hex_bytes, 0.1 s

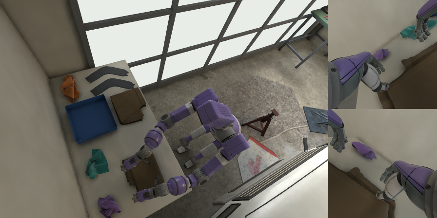R -52 1415 240, -18 98 -13, -83 -22 -51, 35, tips 15 22 124, 21 72 126, 4 72 126, -13 73 122. L 36 1420 69, -22 97 -2, 92 22 32, 36, tips 15 -21 124, 21 -72 126, 4 -72 125, -12 -73 122. Base. Camera 1469, 13 87 47, 99 -15 0

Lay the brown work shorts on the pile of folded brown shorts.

7F48177A37EA7F77EF9A47FF7F08008008128008008008008008008008047F27A48137ED7F797B7FF8108008017E77FF7FF7E88008007F0800800800800
